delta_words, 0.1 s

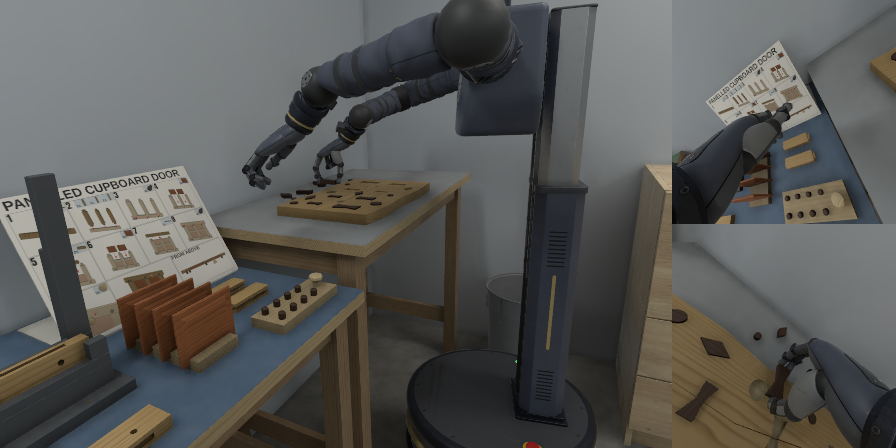R -33 226 1347, -3 100 1, -89 -3 46, 50, tips 15 15 124, 24 80 126, 7 80 125, -10 42 57, -22 42 51. L -122 160 863, 0 100 0, 95 0 -30, 0, tips 64 -96 80, 23 -81 105, 5 -84 111, -13 -78 106, -32 -69 91. Base. Camera 1133, -1 27 96, 100 5 0

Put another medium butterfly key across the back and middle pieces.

R right 54 down 3 away 2 cw 2 tipright 1 close 15t501510499i500495499m500495499r499500500l500500500 L right 0t499500500i500500500m500500500r500500500l500499501 B500500500
